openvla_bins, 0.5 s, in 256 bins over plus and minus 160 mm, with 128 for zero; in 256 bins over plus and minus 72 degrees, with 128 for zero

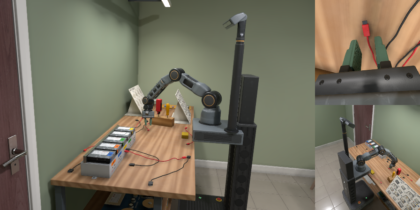R -76 153 1950, 0 100 3, -99 1 -15, 28. Base. Camera 598, 3 -98 -20

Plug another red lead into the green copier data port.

129 144 128 128 130 129 57 128 128 128
